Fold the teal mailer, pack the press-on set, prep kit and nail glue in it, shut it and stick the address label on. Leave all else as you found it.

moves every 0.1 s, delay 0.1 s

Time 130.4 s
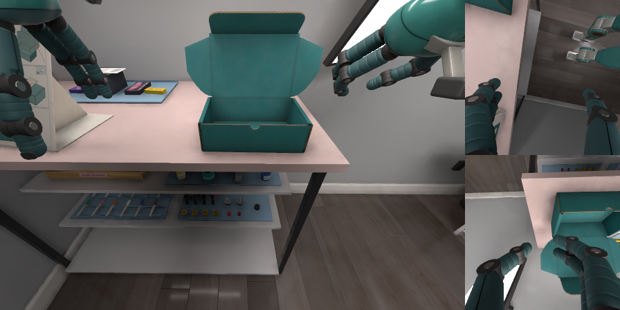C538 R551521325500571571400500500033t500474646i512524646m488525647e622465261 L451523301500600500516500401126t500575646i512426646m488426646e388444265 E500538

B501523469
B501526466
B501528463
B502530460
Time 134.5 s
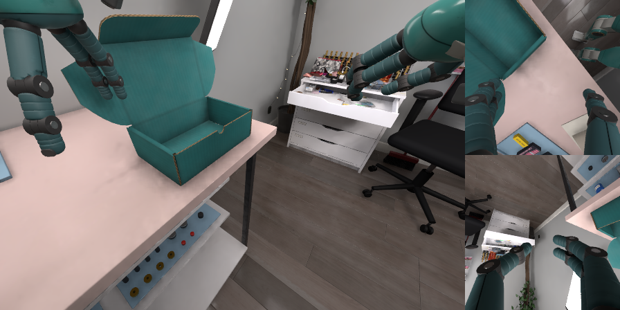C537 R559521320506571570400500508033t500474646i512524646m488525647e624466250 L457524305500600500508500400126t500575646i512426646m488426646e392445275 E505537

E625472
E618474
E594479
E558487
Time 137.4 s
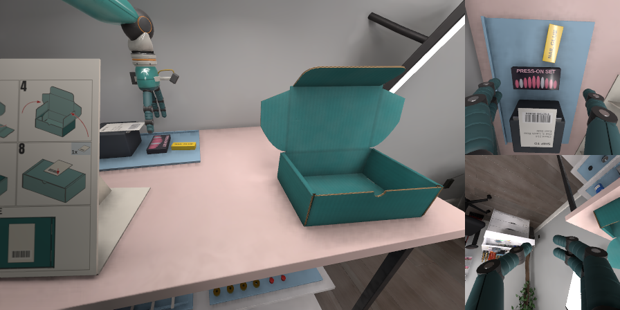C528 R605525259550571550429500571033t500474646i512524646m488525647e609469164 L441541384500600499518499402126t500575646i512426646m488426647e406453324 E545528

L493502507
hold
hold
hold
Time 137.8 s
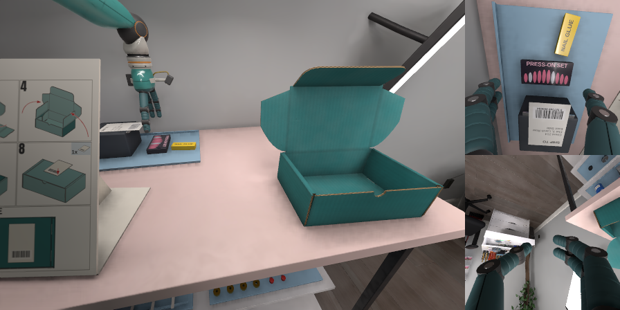C528 R605525259550571550429500571033t500474646i512524646m488525647e609469164 L438542387500600500520500402126t500575646i512426646m488426647e407455325 E545528

hold
L504514498
L507528496500501500500e509507506
L507532496
L505527498500501500500
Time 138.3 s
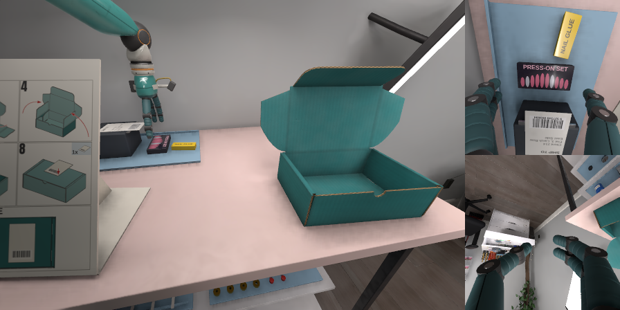C528 R605525259550571550429500571033t500474646i512524646m488525647e609469164 L439548386500600500519500402126t500575646i512426646m488426647e409456327 E545528

L502523499
L501519500
L500511500
L500504500
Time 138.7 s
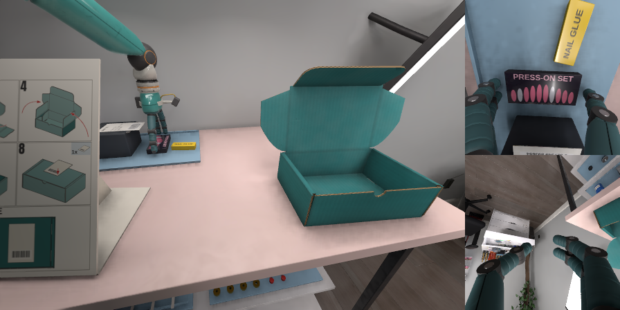C528 R605525259550571550429500571033t500474646i512524646m488525647e609469164 L441559386500600500519500402126t500575646i512426646m488426647e412461329 E545528

hold
hold
Lt500495500i500506500m500505500
L500501500
L500502499i500505500m500505500
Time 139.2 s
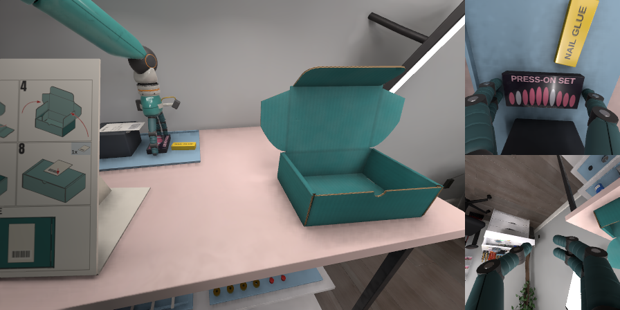C528 R605525259550571550429500571033t500474646i512524646m488525647e609469164 L441560386500600500519500402125t500572646i512430647m488429647e412461329 E545528

L500502499t500497499i500505500m500504500
L500502499t500497500i500505500m500505500
Lt500497500i500502500m500504500
L500502500t500500501m500499500
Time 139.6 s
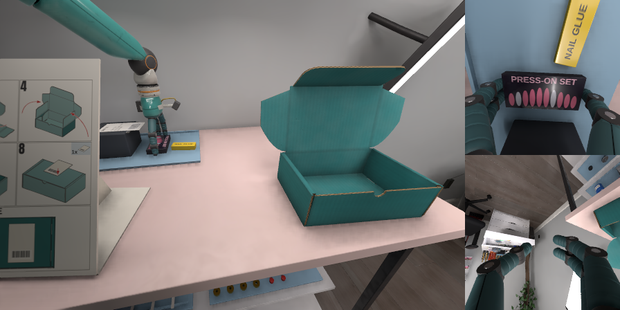C528 R605525259550571550429500571033t500474646i512524646m488525647e609469164 L440560385500600500519500402118t500569645i512434646m488434647e412461329 E545528

Lt500495502i500505502m500503501
Lt500490503i500509502m500507502
Lt500487502i500511502m500510502
Lt500488502
Lt500487502i500511502
L501499500
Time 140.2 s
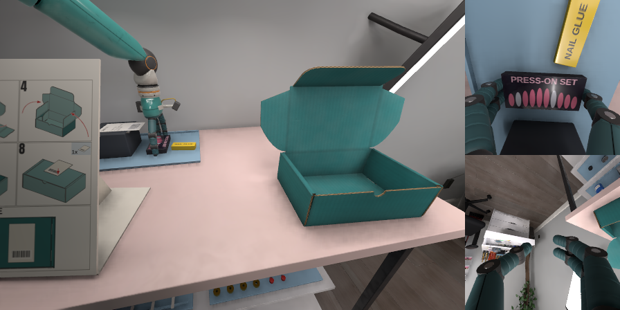C528 R605525259550571550429500571033t500474646i512524646m488525647e609469164 L440561385500600500519500402115t500568646i512435647m488435647e412462329 E545528

L504489500
L507475501
L507464502
L506460500
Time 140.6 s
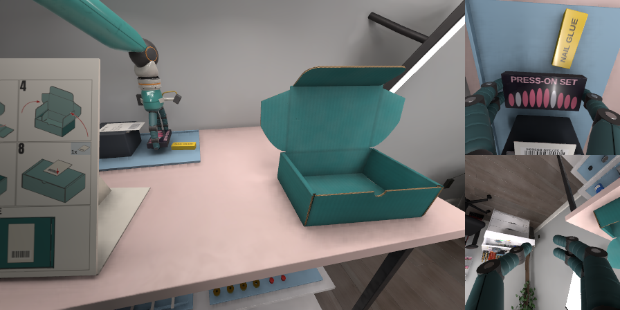C528 R605525259550571550429500571033t500474646i512524646m488525647e609469164 L442554386500600500519500402115t500568646i512435647m488435647e412459328 E545528

L507458497500501500500
L510460492500502500500
L520469482500505500500
L530480471499509500500e495487494
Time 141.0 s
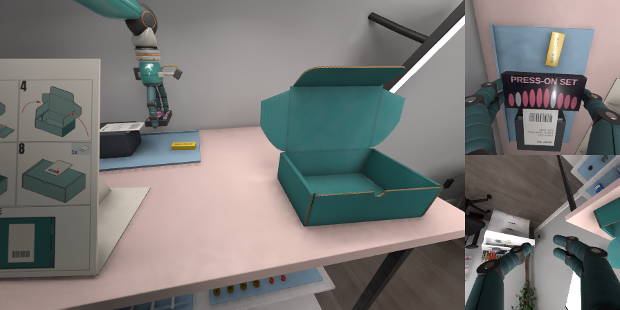C528 R605525259550571550429500571033t500474646i512524646m488525647e609469164 L446536383500600501516501401115t500568646i512435647m488435647e407453325 E545528

L538489461499512500500
L544494455500513500500
L545498451500515501500
L545498450500517500500
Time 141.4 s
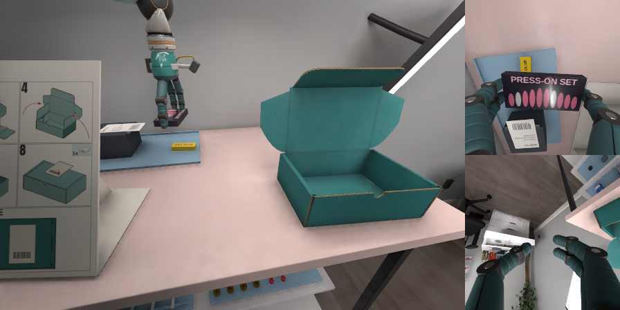C528 R605526259550571550429500571033t500474646i512524646m488525647e609470164 L463532366499600501498501400115t500568646i512435647m488435647e406449323 E545528

L544499449501519500500
L543500448501521501500e520496509
L541500447501524502500
L541501447502525502500
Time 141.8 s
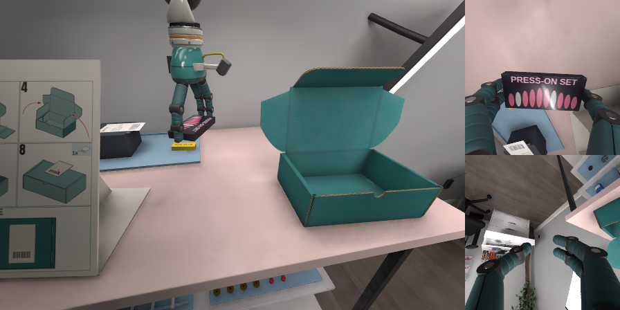C528 R605525259550571550429500571033t500474646i512524646m488525647e609469164 L482531343498600503468503405115t500568646i512435647m488435647e412448326 E545528

L541502450502526501500
L542503455502526501500
L544503463502524502500
L547503471502523502500e556502508
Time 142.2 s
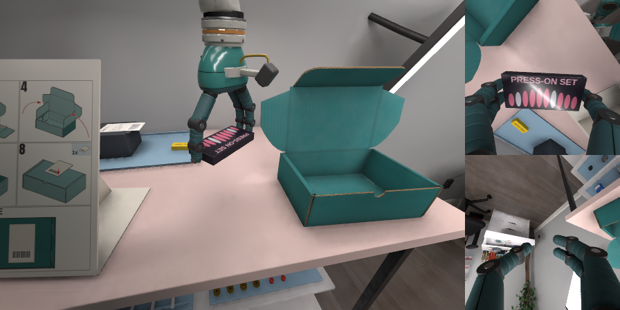C528 R605525259550571550429500571033t500474646i512524646m488525647e609469164 L499532322498600508435505424115t500568646i512435647m488435647e428449332 E545528

L550503481501522502500e557502503
L552502489501521502500
L554502498501519502500
L556503503501518502500
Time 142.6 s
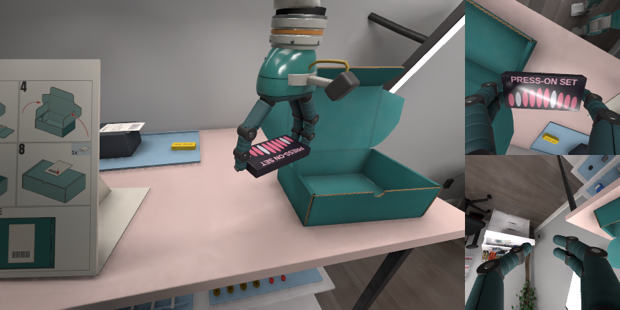C528 R605525259550571550429500571033t500474646i512524646m488525647e609469164 L521533315498599510414503449115t500568646i512435647m488435647e453451333 E545528

L557503506501518502500
L557503506502518501500
L552506506501517501500e544510484
L545510506500515501500e539511483
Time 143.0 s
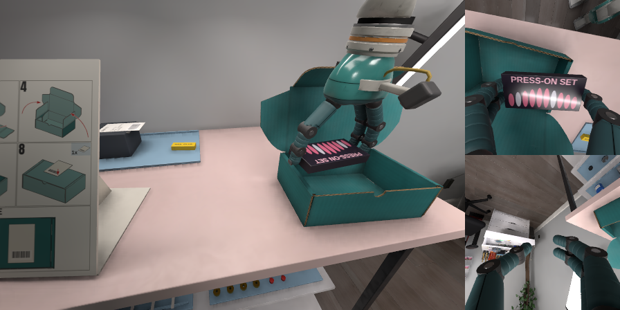C528 R605525259550571550429500571033t500474646i512524646m488525647e609469164 L545535317498599512403501474115t500568646i512435647m488435647e475455329 E545528

L535516505500511500500
L525523504499508500500
L514531503497505500500
L506536502496502499500
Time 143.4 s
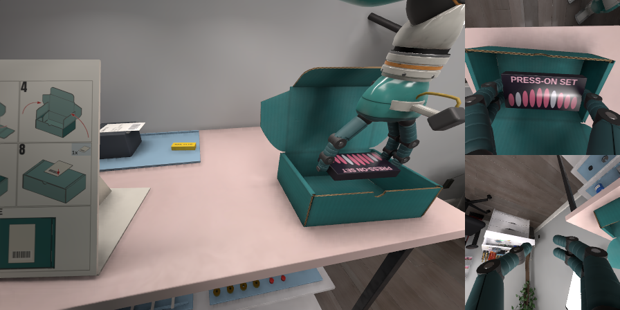C528 R605525259550571550429500571033t500474646i512524646m488525647e609469164 L559544318498599510401499489115t500568646i512435647m488435647e488462322 E545528

L501536501496501499500
L500533500496500499500
L500526500
L500519500499500499500
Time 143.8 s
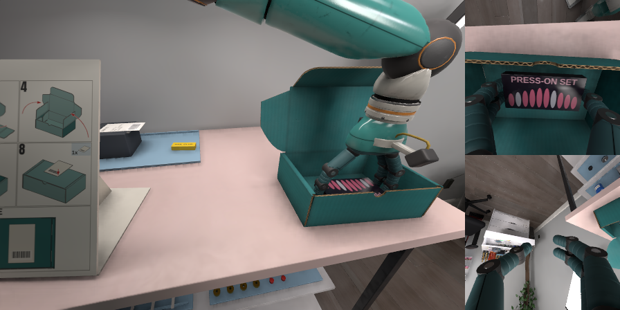C528 R605525259550571550429500571033t500474646i512524646m488525647e609469164 L560558318499600504401500490115t500568646i512435647m488435647e490473321 E545528

L500510501
hold
hold
hold
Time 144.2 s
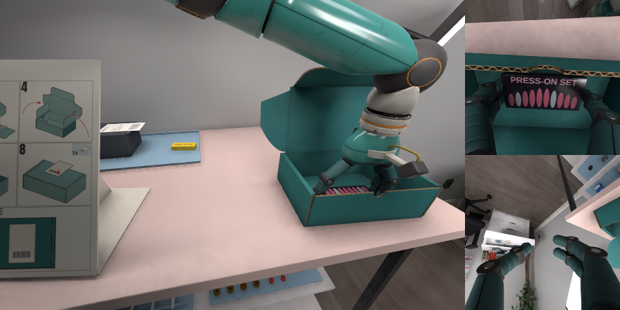C528 R605525259550571550429500571033t500474646i512524646m488525647e609469164 L560562319500600504400501490115t500568646i512435646m488435647e490476321 E545528

L500500500t500494502i500506502m500504501
Lt500501500i500501500m500501500
L500499500t500502500i500499500m500499500
L500495500t500502500i500497500m500497500
L500477500502500501500t500503500i500496500m500496500e500481502
L500458500504500501500t500505500i500493500m500494500e499469503
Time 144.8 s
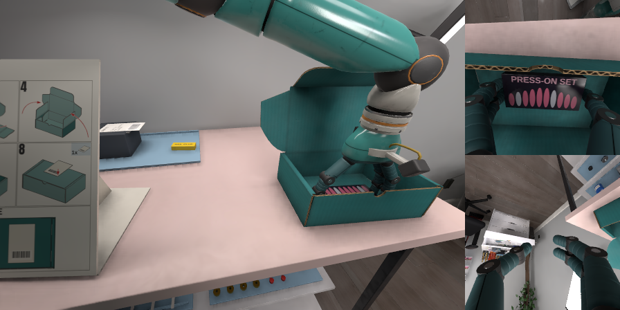C528 R605525259550571550429500571033t500474646i512524646m488525647e609469164 L560560318500600504401500490121t500571645i512432646m488433647e490476321 E545528

L498451499505499501500t500504500e496466503
L494454498505498500500m500497500
L482463497504494500500
L469472496502490500500
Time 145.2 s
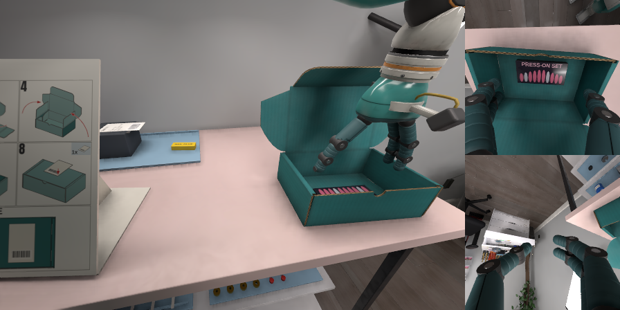C528 R605525259550571550429500571033t500474646i512524646m488525647e609469164 L558540318500599512401501488126t500575645i512426646m488427647e488462323 E545528

L453483495500486499500
L441491494499482498500e451483518
L433497493499479498500e445486516
L432498494498479498500e442489513
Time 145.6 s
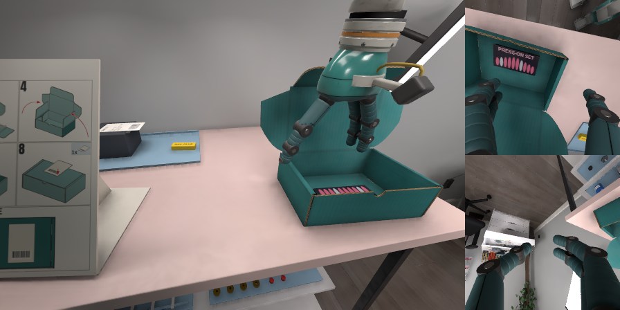C528 R605525259550571550429500571033t500474646i512524646m488525647e609469164 L537533316499599512406503466126t500575645i512426646m488427647e472454330 E545528

L434500500497478498500e439493509
L438499507497477498500e438494504
L442498517497476498500e438494498
L446499525497476499500
